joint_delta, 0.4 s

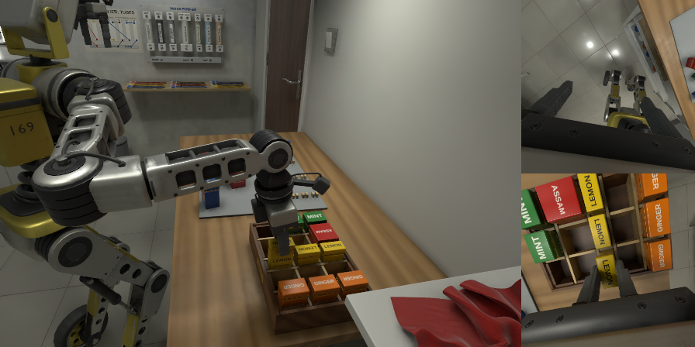R joints 102 134 -94 101 -99 86 11, 115 -650 108, 12 -12 -98, -70 -71 0, 25. L joints -9 139 42 102 144 -100 39, 325 240 411, 0 0 -100, 0 -100 0, 110. Torso joints 374. Base. Camera -294 -850 507, 75 47 -47, 55 -83 4

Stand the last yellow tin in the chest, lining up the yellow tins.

R512505450495484459499476 B500500500
